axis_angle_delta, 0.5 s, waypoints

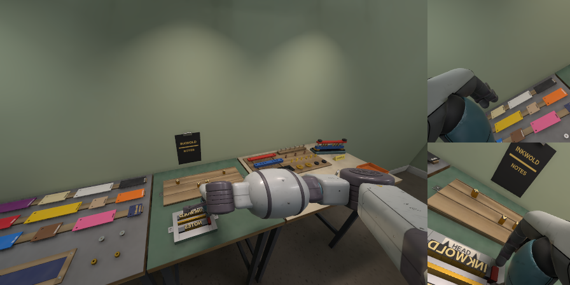R 607 -150 42, 7 0 -100, 98 -18 7, 16, tips 20 32 153, 23 83 155, 9 54 89. L 560 378 478, 0 0 -100, -100 0 0, 119, tips 22 14 152, 30 -130 154, 6 -130 154. Camera 211 -32 597, 82 -31 -48, -35 -94 0

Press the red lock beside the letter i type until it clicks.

right position: -1.0 -0.1 3.7; rotation: 0.18 0.96 0.22 2.5; gripper: 1.6; thumb: 0.1 0.1 0.0; index: 0.0 0.1 -0.1; middle: 0.0 0.0 0.1
left position: 0.0 0.0 0.0
